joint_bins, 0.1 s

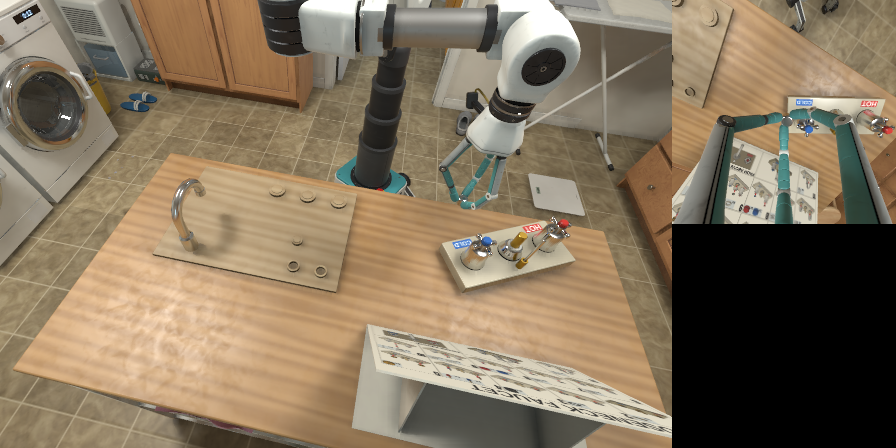R joints 76 78 -70 109 89 -96 3, 490 -476 204, 0 2 -100, 88 48 1, 13, tips 0 -9 198, 15 8 199, -12 7 199. Torso joints 427. Base. Camera 571 -982 698, -36 47 -81, 75 66 5

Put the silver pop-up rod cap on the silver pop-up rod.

130 115 128 115 124 125 127 0 128 128 128 128 128 128 128 128 128 128 128 128 128
